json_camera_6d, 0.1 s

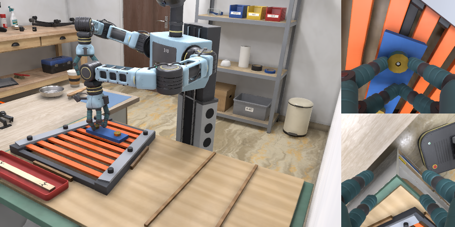R -406 -204 1485, -4 93 38, 96 -6 26, 60, tips 19 -38 131, 19 38 131, -19 37 131, -19 -38 131. L -279 47 1219, 6 93 36, 20 -36 91, 19, tips 19 18 130, 19 -18 131, -19 -4 125, -19 5 125. Base. Camera 587, 4 -92 -38
{"right": {"position": [-0.406, -0.204, 1.485], "rotation": [-0.262, -0.373, 0.890, 0.964, -0.062, 0.258], "gripper": 0.060, "thumb": [0.019, -0.038, 0.131], "index": [0.019, 0.038, 0.131], "middle": [-0.019, 0.037, 0.131], "ring": [-0.019, -0.038, 0.131]}, "left": {"position": [-0.279, 0.047, 1.219], "rotation": [-0.977, -0.021, 0.212, 0.205, -0.363, 0.909], "gripper": 0.019, "thumb": [0.019, 0.018, 0.130], "index": [0.019, -0.018, 0.131], "middle": [-0.019, -0.004, 0.125], "ring": [-0.019, 0.005, 0.125]}, "base": [0.000, 0.000, 0.000]}

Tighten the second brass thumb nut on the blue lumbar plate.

{"right": {"position": [-0.406, -0.204, 1.485], "rotation": [-0.262, -0.373, 0.890, 0.964, -0.062, 0.258], "gripper": 0.060, "thumb": [0.019, -0.038, 0.131], "index": [0.019, 0.038, 0.132], "middle": [-0.019, 0.038, 0.131], "ring": [-0.019, -0.038, 0.131]}, "left": {"position": [-0.284, 0.048, 1.211], "rotation": [-0.789, -0.167, 0.591, 0.613, -0.277, 0.740], "gripper": 0.005, "thumb": [0.018, -0.019, 0.104], "index": [0.019, 0.033, 0.080], "middle": [-0.019, 0.032, 0.089], "ring": [-0.019, -0.031, 0.089]}, "base": [0.000, 0.000, 0.000]}
